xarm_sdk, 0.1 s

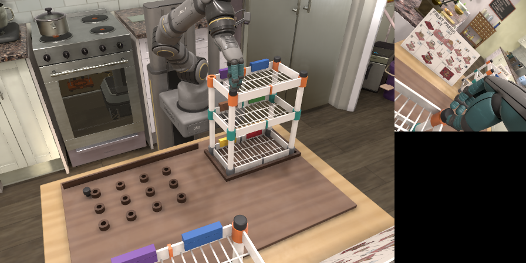R 543 -106 312, 1 0 -100, 98 -21 1, 9, tips 13 28 105, 20 49 106, 6 50 106. Base. Camera 1145 -474 663, -75 33 -57, 43 90 -3
arm.set_servo_cartesian([543.4, -105.7, 312.2, 179.7, 0.2, 77.8])
arm.set_gripper_position(91)
arm.move_thumb(13.1, 28.3, 104.8)
arm.move_index(19.9, 49.4, 106.0)
arm.move_middle(5.8, 49.6, 105.9)
base.move(0.0, 0.0, 0.0)

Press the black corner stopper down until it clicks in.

arm.set_servo_cartesian([543.1, -105.5, 308.9, 179.7, 0.1, 77.8])
arm.set_gripper_position(20)
arm.move_thumb(13.0, 31.8, 103.8)
arm.move_index(19.8, 46.7, 104.9)
arm.move_middle(5.8, 46.6, 104.9)
